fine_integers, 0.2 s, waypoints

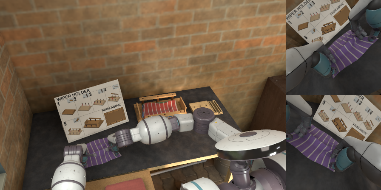R 710 392 26, -1 0 -100, 99 11 -1, 16, tips 21 40 154, 30 76 154, 6 77 155. L 703 577 25, 0 0 -100, -99 17 0, 16, tips 21 -40 153, 30 -76 155, 5 -76 155. Base. Camera -265 565 1261, 73 -26 -63, -35 -94 -1
71026,39183,2583,-20842,-23390,53,1627,2115,3970,15356,2981,7608,15438,595,7668,15462,70257,57713,2514,20275,-23967,-23,1625,2106,-3961,15273,3006,-7642,15468,547,-7611,15457,0,0,0

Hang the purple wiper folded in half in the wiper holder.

71026,39182,2283,-20841,-23390,54,1627,2097,3981,15356,2988,7668,15440,603,7673,15459,70258,57713,2214,20276,-23967,-20,1602,2097,-3942,15276,2962,-7563,15467,548,-7620,15454,2,1,0
